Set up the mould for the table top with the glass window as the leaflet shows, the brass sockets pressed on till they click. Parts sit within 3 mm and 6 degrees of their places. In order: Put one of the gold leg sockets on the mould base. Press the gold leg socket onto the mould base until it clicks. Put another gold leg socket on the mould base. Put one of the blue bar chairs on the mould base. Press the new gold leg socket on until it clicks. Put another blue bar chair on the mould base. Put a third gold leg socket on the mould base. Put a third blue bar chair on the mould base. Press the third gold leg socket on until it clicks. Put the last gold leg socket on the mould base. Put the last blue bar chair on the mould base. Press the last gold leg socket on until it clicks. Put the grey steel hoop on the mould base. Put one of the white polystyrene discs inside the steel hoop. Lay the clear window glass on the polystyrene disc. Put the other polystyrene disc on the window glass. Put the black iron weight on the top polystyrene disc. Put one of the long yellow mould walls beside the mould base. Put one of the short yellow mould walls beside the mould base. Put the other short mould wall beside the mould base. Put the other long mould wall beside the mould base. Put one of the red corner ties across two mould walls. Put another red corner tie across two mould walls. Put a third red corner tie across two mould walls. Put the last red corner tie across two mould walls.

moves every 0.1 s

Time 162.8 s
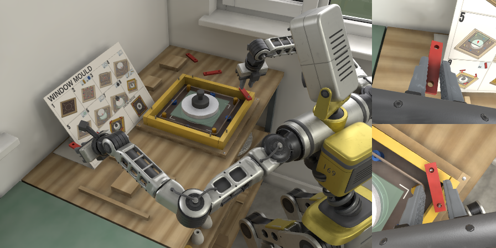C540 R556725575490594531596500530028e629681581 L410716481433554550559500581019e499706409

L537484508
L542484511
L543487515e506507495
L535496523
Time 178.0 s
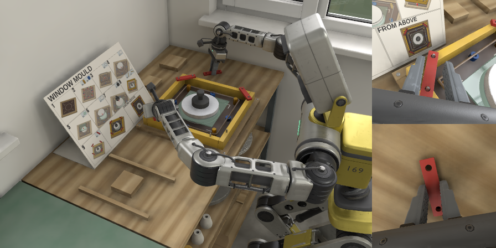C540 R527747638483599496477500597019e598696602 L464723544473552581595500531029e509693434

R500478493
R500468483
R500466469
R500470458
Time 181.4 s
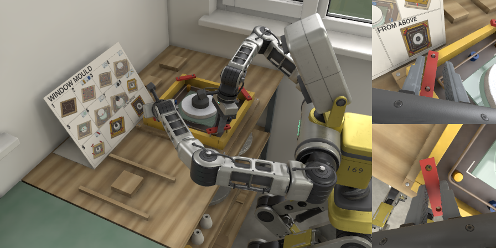C540 R524727513484599495470500596019e567674579 L464723544473552581595500531029e509693434

R500509501500500501500
R500510501
R500508500
R500507500
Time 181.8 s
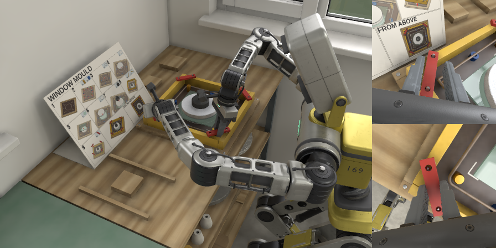C540 R524731513483598495470500596019e567676580 L464723544473552581595500531029e509693434

R500506500
R500503500
R500501500
hold
hold
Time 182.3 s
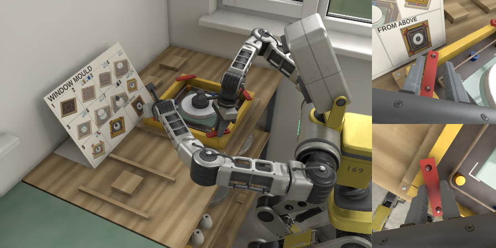C540 R524733513483598495470500596019e566677580 L464723544473552581595500531029e509693434

R500500500500500500536 L500500500500500500526
hold
hold
hold
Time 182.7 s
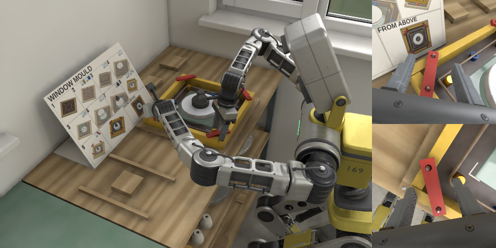C540 R524733513483598495470500596055e566677580 L464723544473552581595500531055e509693434

R501493502500501500500 L499500493500498500500
R503482506500502500500 L496500479500496500500
R507474513500504501500 L494500465500494500500
R512472524500506501500 L493500455500493500500
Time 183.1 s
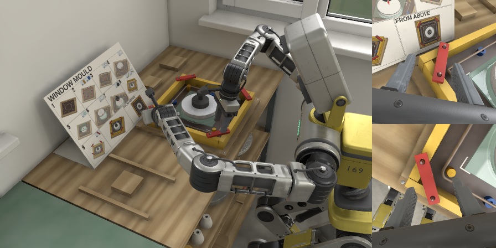C540 R526725517482598496475499597055e570674582 L462724534468552579593500537055e509691426

R517473532500508502500 L493500451499492500500
R520475536500510502500 L493500449499492500500
R520476537500511502500 L493500449500492500500
R520477538500511502500 L492501449500492499500
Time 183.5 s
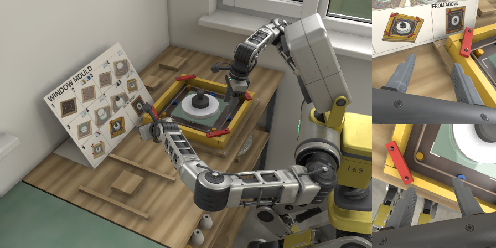C540 R535714532478598498489499599055e584673591 L459723512459552575588500548055e511687408

R520478538500511503500e540501519 L492501452500492500500
R520479538500510503500e540503517 L493501457500493500500
R519480536500508502500e535506513 L496500469500495500500
R517482532500506501500e530507510 L498500485
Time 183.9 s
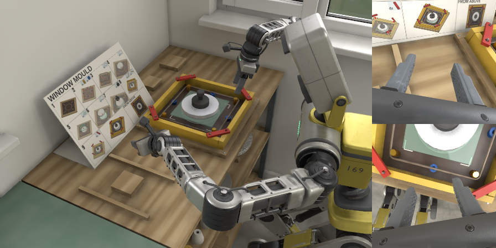C540 R543705548474597501502500600055e601674598 L456724496452552571583500556055e515687394

R512487523500504500500 L499500497500499500500
R506494511500502500500
hold
hold
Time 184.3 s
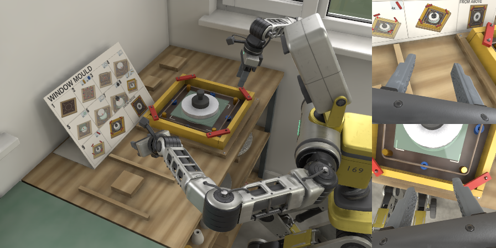C540 R546703552474597501505500600055e606676600 L456724496452552570583500556055e516687394

hold
hold
hold
hold
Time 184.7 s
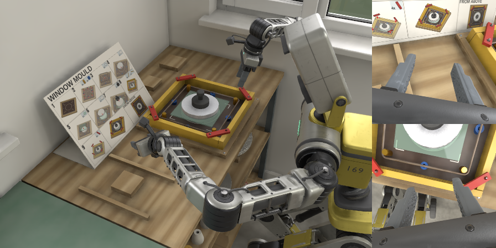C540 R546703552474597502505500600055e606676600 L456724496452552570583500556055e516687394

hold
hold
hold
hold
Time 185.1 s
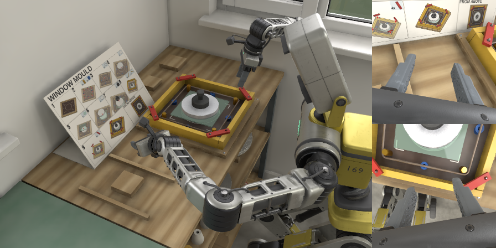C540 R546703552474597502505500600055e606676600 L456724496452552570583500556055e516687394

done
